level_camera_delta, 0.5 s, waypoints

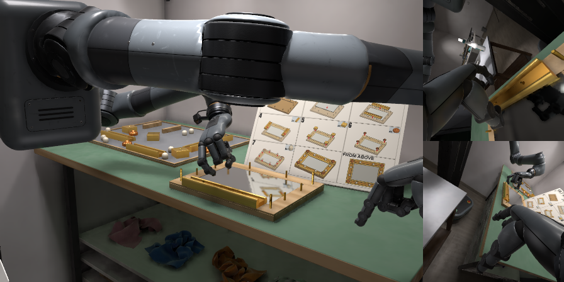R 293 290 590, -2 100 0, -62 -1 78, 71, tips 17 -13 122, 29 105 124, 6 43 75, -13 40 67. L 31 316 953, 38 89 -26, 47 6 88, 32, tips 17 -13 110, 27 -79 112, 6 -44 67, -13 -41 60. Base. Camera 393, 0 25 97, 100 -1 0

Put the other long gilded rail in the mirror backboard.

R500500500500500500499t500500500i500500500m500500500r500500500 L480483576513446521502t500501500i501499501m500500507r500501506 B500500500
